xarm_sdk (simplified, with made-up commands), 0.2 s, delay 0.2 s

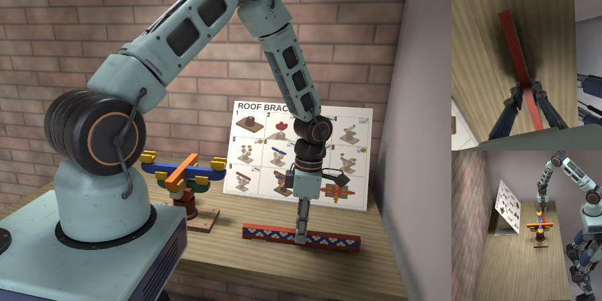R 388 -300 34, 0 2 -100, -100 -3 0, 20. Base. Camera -363 -284 524, 91 22 -35, 24 -97 0
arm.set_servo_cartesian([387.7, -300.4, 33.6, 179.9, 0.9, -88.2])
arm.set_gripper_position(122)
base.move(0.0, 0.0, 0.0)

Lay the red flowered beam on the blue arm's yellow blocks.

arm.set_servo_cartesian([386.8, -300.0, 36.5, 179.9, 0.9, -88.2])
arm.set_gripper_position(73)
base.move(0.2, 0.0, 0.0)
